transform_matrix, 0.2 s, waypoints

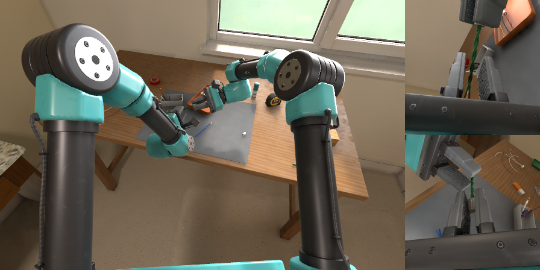R 680 -7 154, -17 96 -23, 83 27 49, 11. L 656 56 141, 95 -30 -9, -17 -25 -95, 21. Camera 48 -4 696, 66 -3 -75, -5 -100 0
right matrix: -0.536 0.826 -0.175 0.680 0.105 0.271 0.957 -0.007 0.837 0.495 -0.232 0.154; gripper: 0.011
left matrix: -0.259 -0.167 0.951 0.656 -0.921 -0.253 -0.295 0.056 0.290 -0.953 -0.088 0.141; gripper: 0.021

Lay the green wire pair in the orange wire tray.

right matrix: -0.843 0.509 -0.176 0.680 -0.027 0.286 0.958 -0.007 0.537 0.812 -0.228 0.154; gripper: 0.000
left matrix: -0.264 -0.259 0.929 0.656 -0.908 -0.258 -0.330 0.060 0.325 -0.931 -0.167 0.141
